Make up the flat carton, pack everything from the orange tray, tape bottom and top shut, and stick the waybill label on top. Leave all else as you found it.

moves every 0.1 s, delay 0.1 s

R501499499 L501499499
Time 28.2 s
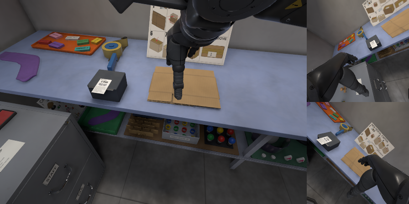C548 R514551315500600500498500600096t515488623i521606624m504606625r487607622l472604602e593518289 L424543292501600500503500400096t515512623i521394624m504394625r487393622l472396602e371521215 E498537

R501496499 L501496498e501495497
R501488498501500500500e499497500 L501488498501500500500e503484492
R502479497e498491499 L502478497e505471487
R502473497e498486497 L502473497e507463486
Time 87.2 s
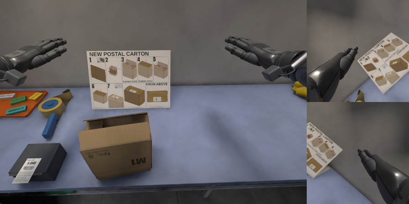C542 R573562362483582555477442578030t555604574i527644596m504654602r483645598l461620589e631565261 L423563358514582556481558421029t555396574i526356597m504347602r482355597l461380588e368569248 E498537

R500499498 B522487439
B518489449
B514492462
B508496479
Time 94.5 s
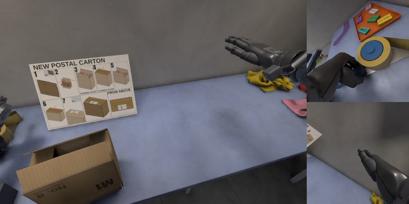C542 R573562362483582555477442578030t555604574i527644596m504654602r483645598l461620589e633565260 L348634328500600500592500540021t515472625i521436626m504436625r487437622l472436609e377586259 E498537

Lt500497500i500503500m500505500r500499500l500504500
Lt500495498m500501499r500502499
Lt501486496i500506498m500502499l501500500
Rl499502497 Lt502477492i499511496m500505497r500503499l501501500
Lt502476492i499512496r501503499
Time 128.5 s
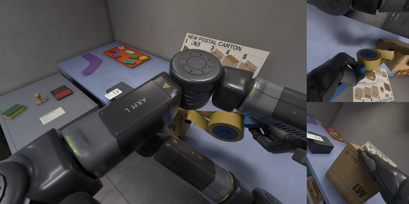C543 R502606345510588546518453586030t555604575i527644597m504653602r482645597l459625583e558602263 L573586317480514597498401514014t521468624i518435626m504441625r488448620l473444608e520544312 E535540

Ri498493508 L504494502
Ri498493507 L505493503i501532485r500499500
Rt500500501m498490510r501495505 L504494502
Rt501500500
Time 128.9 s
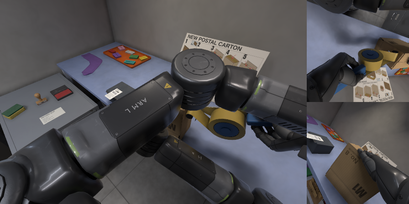C543 R502606345509588546518453586030t556604575i527643597m504653602r482645597l459625583e558602263 L575584318479514597498401514015t518468624i520435626m505440625r488446621l473444608e521544310 E535540

Li499531486r500504498
Rt499500500i498492508m497491510 Lt493461479r501506497
Rt500500501
Rt499500500 L499499502i497529487r501504498
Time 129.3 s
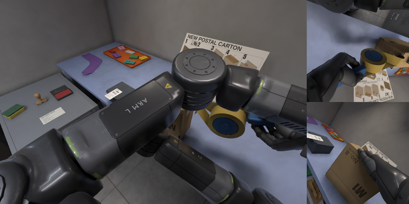C543 R502606345510588546518453586030t556604574i527643597m504653602r483645597l459625583e558602263 L575584318479514597498401514016t513469624i523438626m505438625r488447620l473444608e521543310 E535540

Rt499500500m497490510r500495506 L502499503
Rt497501500m497489510 L504498507t500459480i496525489
Rt494502501 L505498509
Rt497501501i498493507m497492508 L505498509
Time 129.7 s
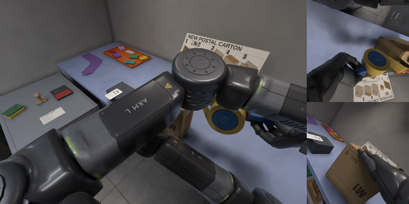C543 R502606345510588547518452586029t554604575i526643597m504653602r482645598l459625583e558602263 L576584321479514597498401514015t511470624i527441625m505439625r488447620l473444608e521543310 E535540

Rt499500500m498491508r501495505 Lt502457479i494521490r500503499
Rt498500500 L502499502
Rt501499500 Lt504457479
Rm498490509 L500499500
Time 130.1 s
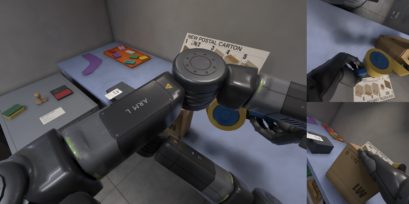C543 R503606345510588546518452586029t555604574i526643597m504653602r482645597l459625583e558602263 L577584322480514597498401514015t510471624i531443624m506439624r488448620l473444608e521543310 E535540

Rm498491509 Lt507457478
Rt502499501 L502498497501500500500
L507498492501500498500t508456478i490521490m499511497
Rm498491510 L507498487502500494500
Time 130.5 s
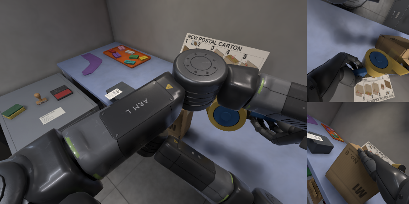C543 R503606345510588546518453586030t556604574i527643597m504653602r482645597l459625583e558602263 L578584320480514597497401513015t511470624i526441625m505438625r488448620l473444608e522543309 E535540

Rt499500501 L501498485504500488500t509457478i493524488
L495499486505500484500t506460480i500529487m501513495r501502499
L491501489505501483500t502462480i501531485r500499500
Rr500495505 L492505492504501487500
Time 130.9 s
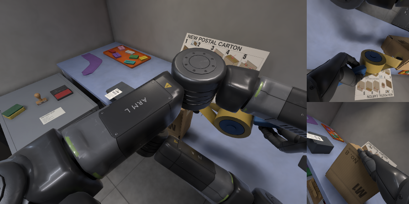C543 R503606345510588546518453586030t556604575i527643597m505653602r483645597l459625583e558602263 L577584314484512598474404508015t517467624i520436626m505439625r488448620l473444608e520543311 E535540

Rm497491509 L493511496502500492500i499531485r500502499
Rt499500500 L496512499
hold
L500501500
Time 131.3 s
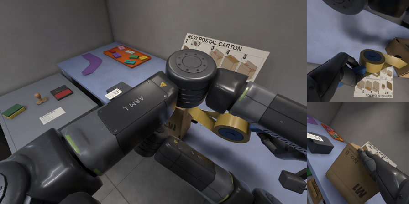C543 R503606345510588546518453586030t555604574i527643597m504653602r482645597l459625583e558602263 L576588314484512598469405507015t517468624i519436626m505439625r488448620l473444608e518545314 E535540

Rt498501501
Lt499461480r500501499
Rt499500501
L500497501500501503500
L500495501498501507500
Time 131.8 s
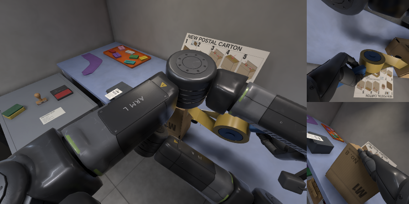C543 R503606345510588546518453586029t555604574i527643597m504653602r482645597l459625583e558602263 L576588314484512598470405507015t517468624i519436626m505439625r488448620l473444608e518545314 E535540

L500493502497501509500t499461480r501502499
L500493502497501510500
L500493502497502510500
Rm498491508 L500493502497502510500
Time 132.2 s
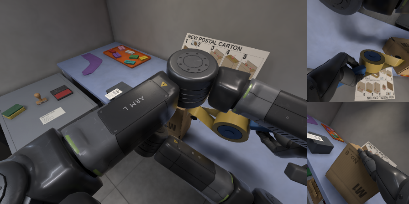C543 R502606345510588546518453586029t555604575i527643597m504653602r482645597l459625583e558602263 L576586314484515598481402512015t517468624i519436626m505439625r488448620l473444608e519544312 E535540

Ri499493508 L500493502497501510500
L500493502498501509500t498461480r500503499
Rt499500500m498490509 L500495501499501506500
Rt499500500i499494506m498491509
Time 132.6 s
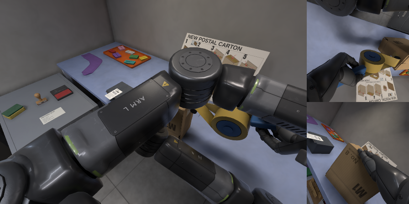C543 R502606345510588546518453586029t555604575i527644597m504653602r482645597l459625583e558602263 L576584315484517597494401516015t517468624i519436626m505439625r488449620l473444608e520543311 E535540

Rt499500500 Lt497461480r500499500
L500499500500500501500
Ri498493508
Rt501500500m498489511r500495506 Lr501503499
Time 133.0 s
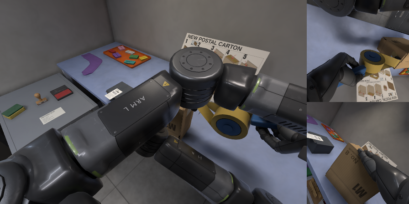C543 R503606345510588546518453586030t555604574i527644596m504653601r482645597l459625583e558602263 L576583315484517597495401516015t516468624i519436626m505439625r488448620l473444608e520543311 E535540

hold
Rt499500501i498492508 L499499500
Ri498491508m498490510
hold
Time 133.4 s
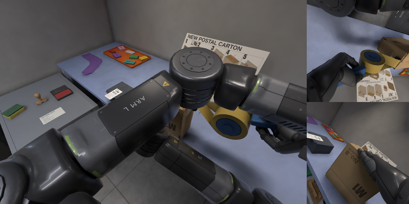C543 R502606345510588547518452586029t555604574i527643597m504653602r482645598l459625583e558602263 L576583315485517597495401516015t516468624i519436626m505439625r488448620l473444608e520543311 E535540

Ri499493507 L499499500
Ri499493507
hold
Rr501496505
L499498499t497461480r500501499
Rm498491510r500497504 L497495498
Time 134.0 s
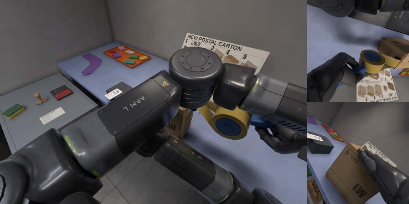C543 R503606345510588546518453586029t555604574i527643597m504653602r483645598l459625583e558602263 L575584315484517597495402516015t516468624i519436626m505439625r488448620l473444608e520543311 E535540

Rr500496505 L496493498e497492501
Ri498492508 L495495500t497461480r501503499
Rm498490510 L494497502
L494498503
